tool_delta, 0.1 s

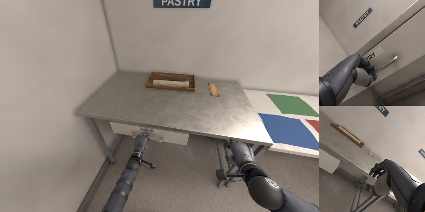R 301 507 288, 9 88 47, 17 -48 86, 28, tips 15 25 124, 21 68 125, 4 68 125, -13 69 121, -28 71 110. L -80 696 489, 15 64 75, -13 77 -63, 0, tips 15 -37 124, 21 -51 124, 4 -50 124, -12 -53 120, -28 -52 109. Base. Head 11 40. Camera 1451, 0 64 77, 100 0 0

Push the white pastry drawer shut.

R500500500500500500499t500499500i500500500m500500500r500500500l500500500 L500492504501501498500t502472487i500504498m500502499r500502499l500503499 B500500500 E500500
